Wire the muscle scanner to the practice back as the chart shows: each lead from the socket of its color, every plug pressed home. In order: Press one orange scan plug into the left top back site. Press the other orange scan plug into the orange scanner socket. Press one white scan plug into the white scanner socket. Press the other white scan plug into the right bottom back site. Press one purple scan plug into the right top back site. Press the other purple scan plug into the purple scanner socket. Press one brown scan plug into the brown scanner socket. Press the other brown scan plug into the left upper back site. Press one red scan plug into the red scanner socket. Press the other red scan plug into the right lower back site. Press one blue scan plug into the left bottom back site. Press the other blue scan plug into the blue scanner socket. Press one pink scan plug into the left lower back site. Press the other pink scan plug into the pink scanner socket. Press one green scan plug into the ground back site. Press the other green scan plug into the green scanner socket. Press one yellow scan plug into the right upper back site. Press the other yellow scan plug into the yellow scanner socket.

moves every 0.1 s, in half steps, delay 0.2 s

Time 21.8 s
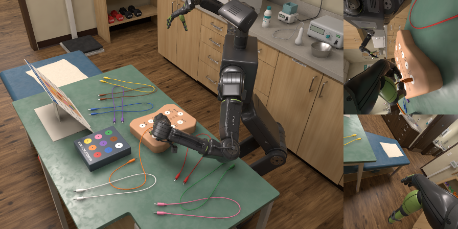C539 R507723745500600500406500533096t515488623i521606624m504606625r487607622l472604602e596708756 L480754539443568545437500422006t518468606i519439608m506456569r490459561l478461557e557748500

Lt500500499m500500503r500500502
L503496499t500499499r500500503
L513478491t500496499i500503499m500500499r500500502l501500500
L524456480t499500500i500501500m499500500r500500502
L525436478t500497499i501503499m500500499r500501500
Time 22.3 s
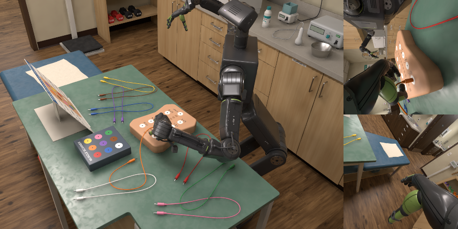C539 R507723745500600500406500534096t515488623i521606624m504606625r487607622l472604602e596708756 L481753539443568546437500422011t518472606i517434608m506456574r490459565l478461560e557748500

L521426483t500501500i500500501m500500501r500500501
L513432491e491466485
L503448497i499499500
L499472502
hold
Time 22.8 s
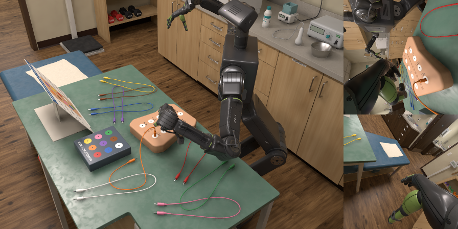C539 R508723745500600500406500534096t515488623i521606624m504606625r487607622l472604602e596708756 L486736535443568545438499422010t517470606i518435608m506456574r490460566l479461559e556743497

L500500500
hold
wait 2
B504499500
B515498500
B530496499
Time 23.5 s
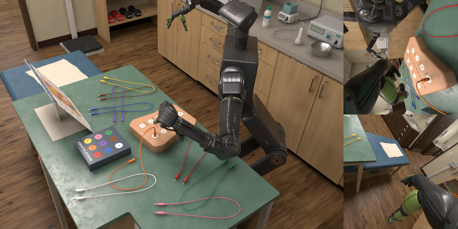C539 R507723745500600500406500534096t515488623i521606624m504606625r487607622l472604602e596708756 L486734535443568545437500422010t517471606i517435608m506456574r490460566l479461559e555741497

B541493499
B546492499
B544493500
B535495500
B520497499
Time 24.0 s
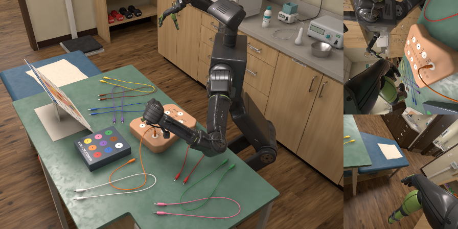C539 R491723751500600500406500534096t515488623i521606624m504606625r487607622l472604602e579709762 L469734541443568546437500422010t517471606i517435608m506456574r490460566l479461559e539740502

hold
hold
hold
hold
hold
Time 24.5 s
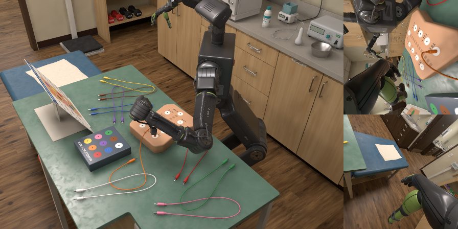C539 R483722755500600500406500534096t515488623i521606624m504606625r487607622l472604602e572708765 L461734544443568546437499422010t517471606i517435608m506456574r490460566l479461559e530741506

hold
hold
hold
hold
hold
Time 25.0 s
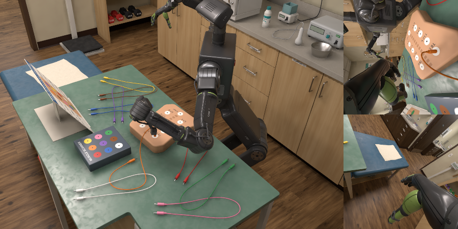C539 R482723755500600500406500534096t515488623i521606624m504606625r487607622l472604602e571708765 L460734544443568546437500422010t517471606i517435608m506456574r490460566l479461559e530741506

L495498478494490493500
L489498456489480486500
L486498443486472478500
L486500439485466471500
L487500441485462469500
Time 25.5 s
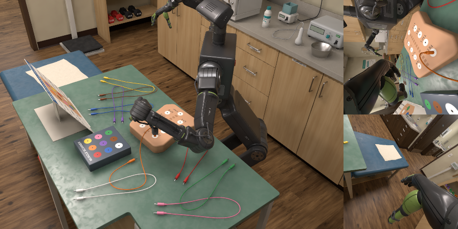C539 R482723755500600500406500534096t515488623i521606624m504606625r487607622l472604602e571708765 L459734539443573539443499418010t517471606i517435608m506456574r490460566l479461559e529738505

L487500446485462469500
L486504448489462466500
L487510450492460465500
L489516456493460466500
L490520458496462465500
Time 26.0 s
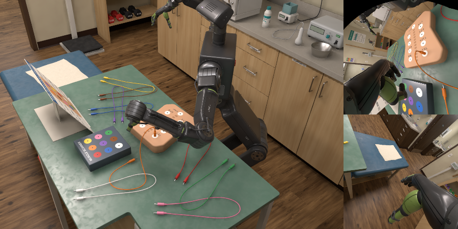C539 R483723755500600500406500534096t515488623i521606624m504606625r487607622l472604602e571708765 L456735522460591511475501403010t517471606i517435608m506456574r490460566l479461559e528728502

L491530463499462464500
L491536467501462465500
L495542473502462466500
L495546478506462468500
L495552482510462467500
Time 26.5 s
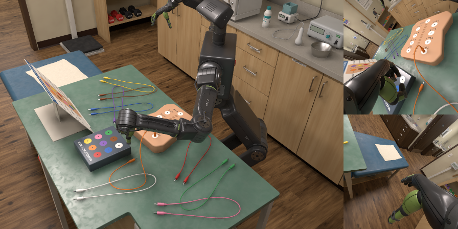C539 R483723754500600500406500534096t515488623i521606624m504606625r487607622l472604602e571708765 L454743510491600500512501401010t517471606i517435608m506456574r490460566l479461559e526718501

L497556483512462468500
L499560484511464472500
L498558486511470476500e474470508
L498552490508480486500e474484508
L499544493503488493500e480494506
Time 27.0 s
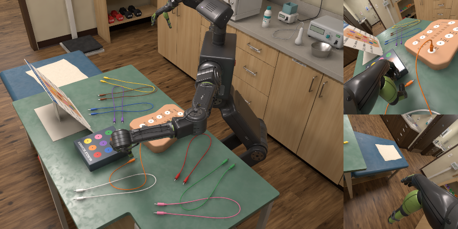C539 R482723754500600500406500534096t515488623i521606624m504606625r487607622l472604602e571708765 L454758505521597511547500412010t517471606i517435608m506456574r490460566l479461559e521709502

L499524497501494498500e489496504
L502508501e496496500
L502498501
hold
hold
